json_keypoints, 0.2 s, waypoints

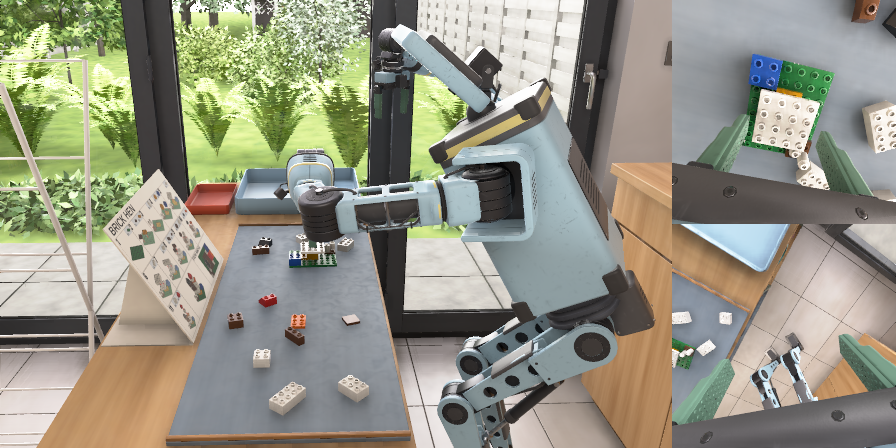R 459 -320 1111, 0 0 -100, -38 -93 0, 110. L 542 88 837, 0 0 -100, 45 -89 0, 71. Base. Camera -80 1413 1446, 36 -86 -36, -92 -39 0
{"right": {"points": [459.3, -320.2, 1230.5, 483.4, -260.0, 1110.5, 434.3, -380.4, 1110.6]}, "left": {"points": [542.3, 88.2, 956.6, 562.4, 47.1, 836.7, 521.7, 128.4, 836.5]}, "base": [0.0, 0.0, 0.000]}

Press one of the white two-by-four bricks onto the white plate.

{"right": {"points": [459.1, -320.0, 1230.3, 483.2, -259.8, 1110.2, 434.1, -380.2, 1110.3]}, "left": {"points": [542.5, 88.1, 956.4, 562.3, 47.2, 836.4, 521.6, 128.4, 836.4]}, "base": [1.3, -4.5, 0.000]}
